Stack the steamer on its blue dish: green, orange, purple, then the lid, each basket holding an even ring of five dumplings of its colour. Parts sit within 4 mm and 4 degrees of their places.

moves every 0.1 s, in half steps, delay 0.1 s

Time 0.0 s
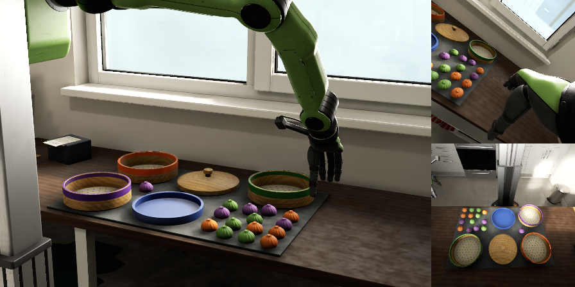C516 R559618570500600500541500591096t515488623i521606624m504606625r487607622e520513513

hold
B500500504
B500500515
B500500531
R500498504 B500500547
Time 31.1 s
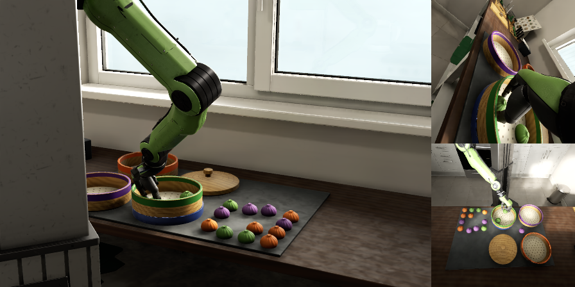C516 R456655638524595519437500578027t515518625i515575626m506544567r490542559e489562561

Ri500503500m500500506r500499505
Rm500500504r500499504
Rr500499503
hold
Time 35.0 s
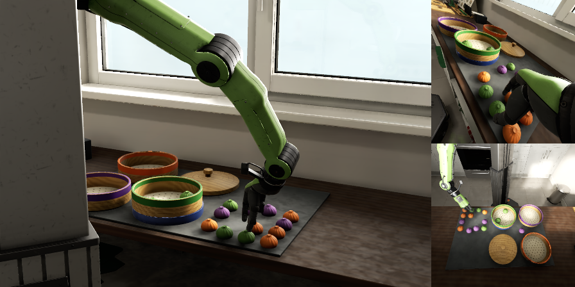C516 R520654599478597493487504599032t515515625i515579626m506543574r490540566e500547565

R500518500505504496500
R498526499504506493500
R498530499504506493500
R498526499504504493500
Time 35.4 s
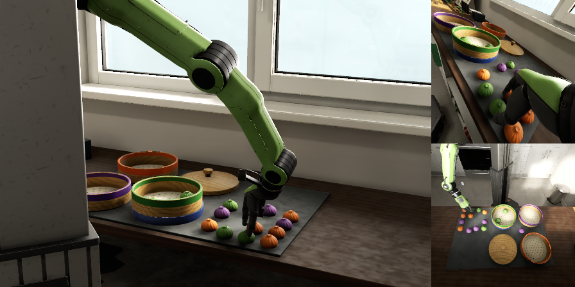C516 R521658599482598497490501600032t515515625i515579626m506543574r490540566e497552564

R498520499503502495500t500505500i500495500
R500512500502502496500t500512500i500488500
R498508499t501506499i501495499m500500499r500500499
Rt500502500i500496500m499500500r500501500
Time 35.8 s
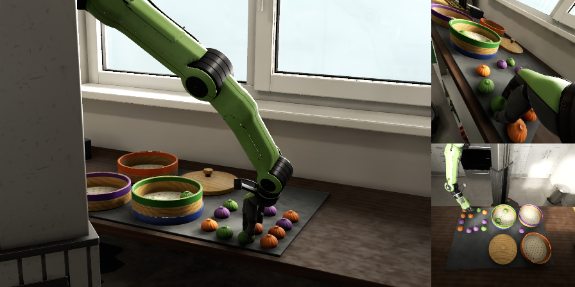C516 R520661599484599499492500600022t515522625i515572626m506543574r490540566e495555564

Rt500502499i500494499
Rt500505499i500490498m500500498r500500498
Rt501506499i501491498m501500497r500500497
R500496500i501493499m501500497
R503480504498498504500m500500497r500500497
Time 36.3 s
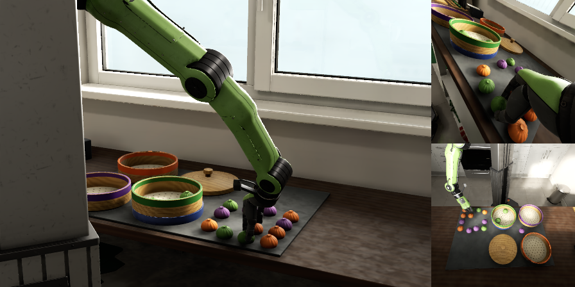C516 R520661599484599499492500600021t515521624i515570625m507543571r490541563e495555564

R501462512494494508500i500495499m500500497r500500497
R489446539490494515500t500507499m500500497
R472440567488494519500
R456446588491494518500t500506499m500501498r500501498
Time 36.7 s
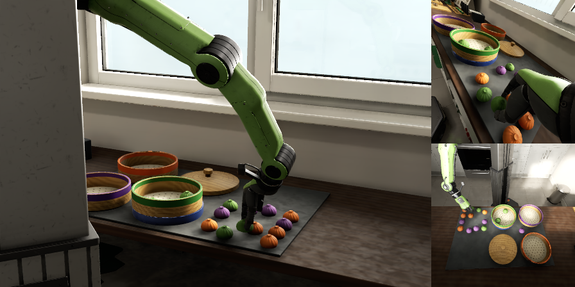C516 R519653604477597493489504599020t515522624i515569625m507543568r490541560e500548566

R446454594492496516500
R441460596491496513500
R438462592491498509500
R432468591493498505500
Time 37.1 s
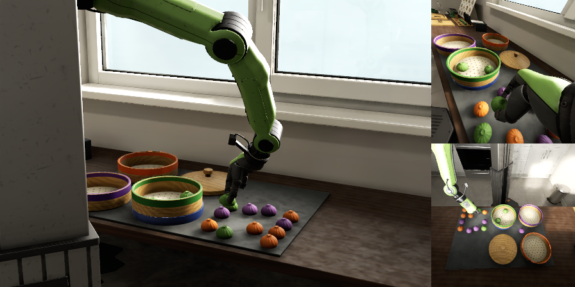C516 R506643625467593485484511598020t515522624i515569625m507544566r490542559e507534580

R427472588496500503500
R419480582500504500500
R409486574502508496500
R400498561509514491500
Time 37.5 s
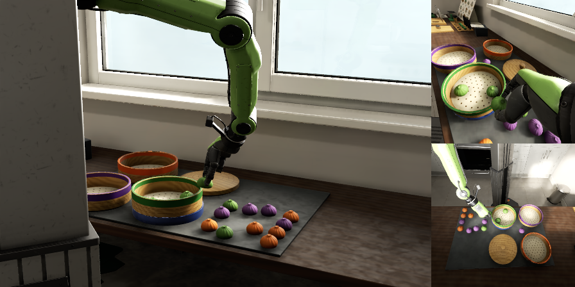C516 R492639640466593483486513598020t515522624i515569625m507544566r490542559e508530589

R395504549514520487500
R393508537516528486500
R395512528517532484500
R400522522515532485500
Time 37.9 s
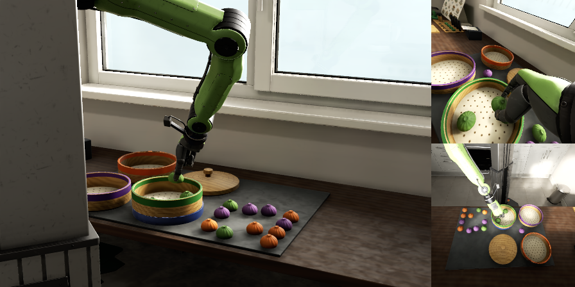C516 R468640651474597499505502600019t515523624i515569625m507544566r490542559e505541583

R411534519509528487500
R436546514502520488500
R464552508498510490500
R487548502497506494500
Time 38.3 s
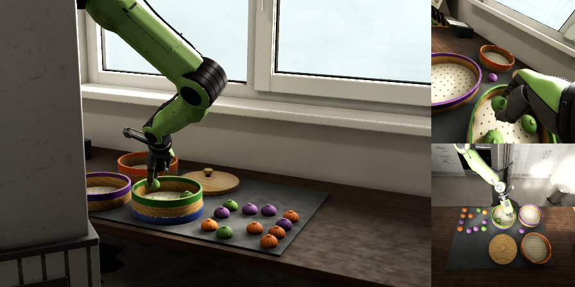C516 R455647654482598505519498598019t515523624i515569625m507544566r490542559e492561573

R496536500497504496500
R498522499
R500512500498500499500t500504500i501496500
Rt500501500i500499500
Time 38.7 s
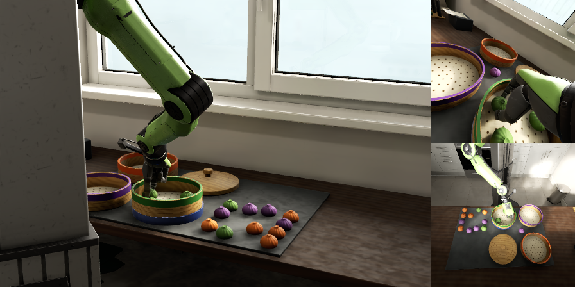C516 R453654654484599504521500598019t515523624i515569625m507544566r490542559e484569571

Rt500499500i500501500
Rt500498500i500502500
Rt500496500i500503500
Rt500495500i500505500
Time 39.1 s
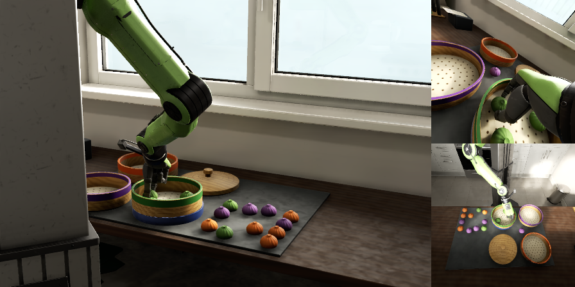C516 R454655654485599503521500598022t515521624i515571625m507544566r490542559e484569571

Ri500505500m500499504r500499503
Ri500504500m500499505r500499505
Rm500500506r500499506
hold
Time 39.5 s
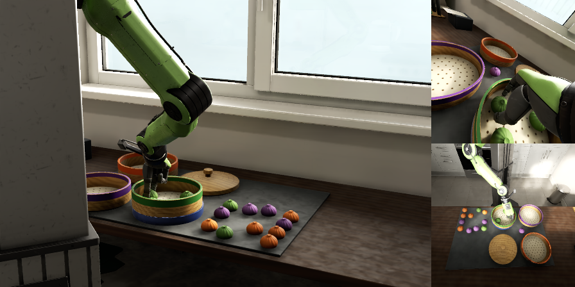C516 R454655654485599503521500598029t514517624i515577625m507543571r490540563e484569571

Rm500500503r500500503
R498500499500500500500
hold
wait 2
R503482499500502500500
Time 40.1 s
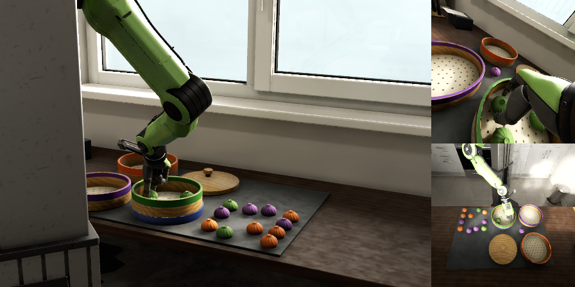C516 R454655654485599503521500598029t515517624i515577625m507543574r490540566e484569571

R509464500500504500500t500498500i500503500
R536450501496514498500
R563448501495522497500i500502500
R586454504496530495500
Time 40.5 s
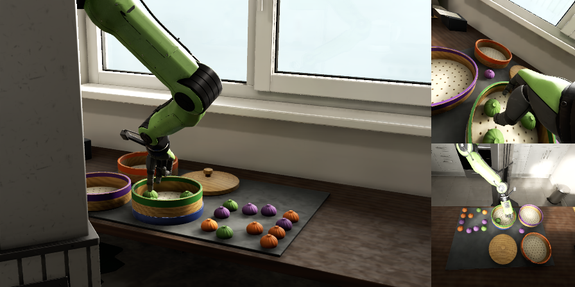C516 R460646654486599503530502595032t514515624i515579625m507543574r490540566e493560575

R601466505497532494500
R607476506497534492500
R608482505498534490500
R607490502500534491500
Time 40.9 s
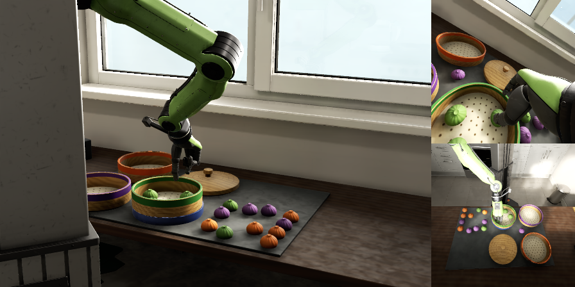C516 R482640656492600503551501586032t514515624i515579625m507543574r490540566e503544584

R606500499504536493500
R600516494505536496500
R591532486505536498500
R570542482504534500500
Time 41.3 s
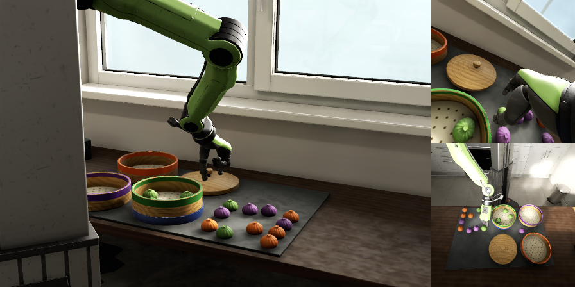C516 R501642655496600507569498573032t514515624i515579625m507543574r490540566e505540586

R551546484504528502500
R531542489502520501500
R517536493502514501500
R506524497501510503500
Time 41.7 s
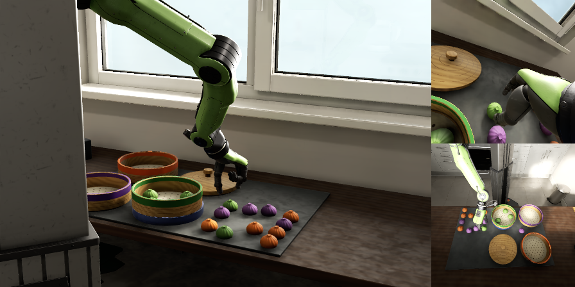C516 R511652652496599510582498558032t514515624i515579625m507543574r490540566e499551581

R503512499
R502504501
hold
hold
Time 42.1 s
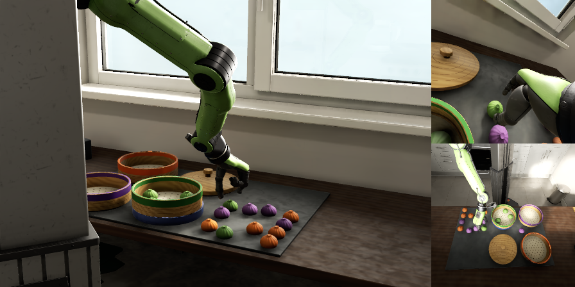C516 R511654651495599510583498556032t514515624i515579625m507543574r490540566e498553581

hold
R500508500
R500516500
R500526500497500501500
R499530502
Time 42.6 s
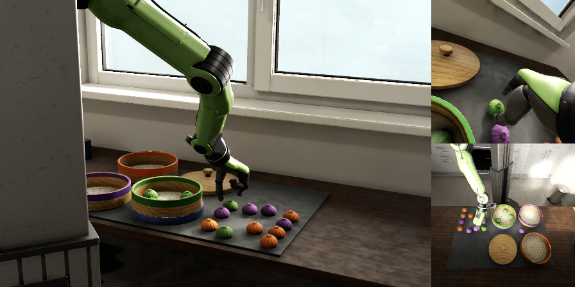C516 R511657652495599510583499556032t514515624i515579625m507543574r490540566e496557581

R497528501
R499520502t500505500i500496500
R500512500500500500500t500511500i500488500
Rt501505500i501496500m500500499r500500499
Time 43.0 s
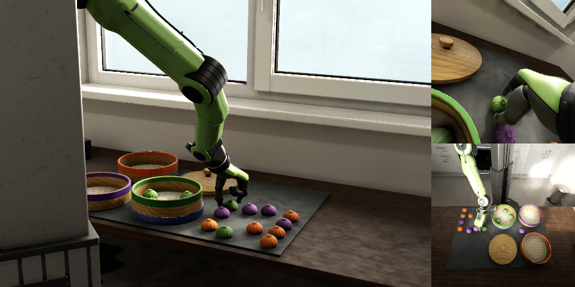C516 R511661652494599509583500556025t514519624i515575625m507543574r490540566e492561581

Ri500498500m499500500r500499500
R500500500t500501500i500496500
Rt500505499i500492499m500500498r500500498
Rm500500497r500500497
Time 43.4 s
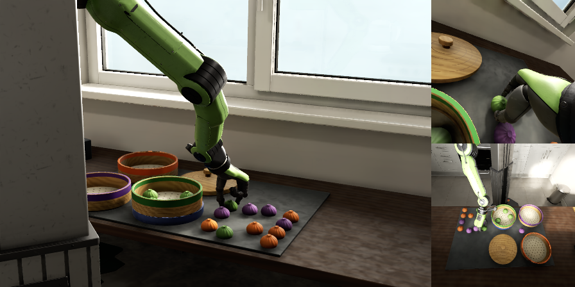C516 R511661652494599509583500556022t515521624i515571626m506543573r490540566e492561581

Rt501506499i501493499m500500497r500500497
Rm500500497r500500497
R498500499500500500500m500500497r500500497
R498502499t500506499m500500497r500501498
hold
